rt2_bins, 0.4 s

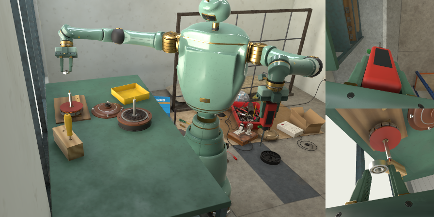R 379 -735 230, 54 23 -81, -39 92 0, 34. L 519 320 245, 1 0 -100, -40 92 0, 42. Base. Camera 1699 233 842, -84 -26 -47, -31 95 4

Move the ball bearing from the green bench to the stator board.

0 148 144 114 128 128 128 193 128 128 128 128 128 128 182 128 128 128
